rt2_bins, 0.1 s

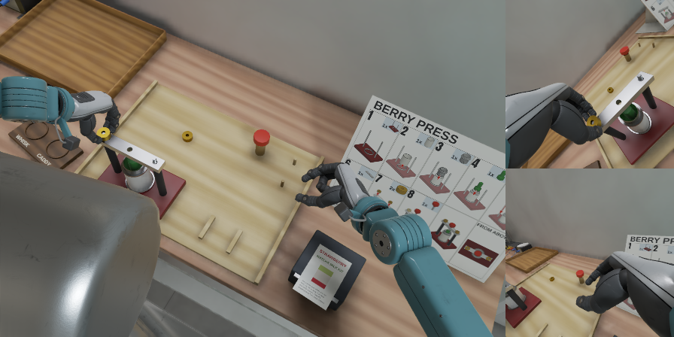R 468 -101 225, -15 73 -67, 98 19 0, 15, tips 15 25 125, 15 68 126, 7 44 74. L 393 323 181, -1 0 -100, -100 7 1, 20, tips 15 -28 124, 20 -63 125, 4 -64 125. Camera 50 -179 960, 47 21 -86, 49 -87 5

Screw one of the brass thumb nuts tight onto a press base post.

0 128 128 128 128 128 128 214 128 128 128 128 128 128 128 128 128 127 128 128 128 128 100 242 128 128 128 128 128 128 128 128 128
